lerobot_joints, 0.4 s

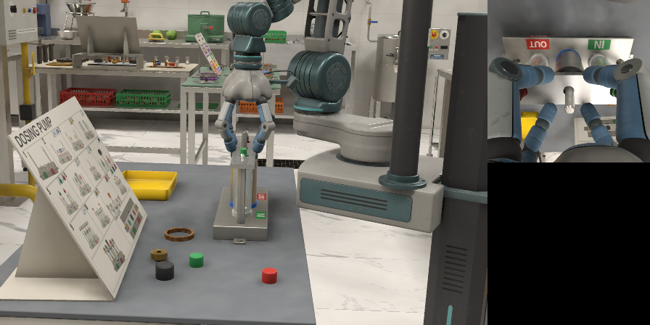R joints 17 -87 -16 141 0 54 -4, 292 158 171, 0 1 -100, 27 96 1, 57, tips 0 -39 155, 38 0 156, 0 38 156, -38 0 156. Torso joints 594. Base. Camera -407 1343 463, 49 -84 -24, -86 -51 3
{"j1.pos": 16.6, "j2.pos": -87.0, "j3.pos": -16.5, "j4.pos": 141.4, "j5.pos": 0.0, "j6.pos": 54.5, "j7.pos": -3.7, "grip.pos": 36, "thumb_x.pos": 0.0, "thumb_y.pos": -38.5, "thumb_z.pos": 155.4, "index_x.pos": 38.0, "index_y.pos": 0.0, "index_z.pos": 156.2, "middle_x.pos": 0.0, "middle_y.pos": 37.8, "middle_z.pos": 156.5, "ring_x.pos": -37.7, "ring_y.pos": 0.0, "ring_z.pos": 156.1, "t1.pos": 593.6, "forward.pos": 0.0, "left.pos": 0.0, "turn_left.pos": 0.0}

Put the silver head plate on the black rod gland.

{"j1.pos": 16.8, "j2.pos": -86.8, "j3.pos": -16.4, "j4.pos": 141.5, "j5.pos": -0.4, "j6.pos": 54.2, "j7.pos": -3.7, "grip.pos": 57, "thumb_x.pos": 0.0, "thumb_y.pos": -54.0, "thumb_z.pos": 157.2, "index_x.pos": 55.0, "index_y.pos": 0.0, "index_z.pos": 157.0, "middle_x.pos": 0.0, "middle_y.pos": 54.1, "middle_z.pos": 157.3, "ring_x.pos": -54.0, "ring_y.pos": 0.0, "ring_z.pos": 157.0, "t1.pos": 593.5, "forward.pos": 0.0, "left.pos": 0.0, "turn_left.pos": 0.0}
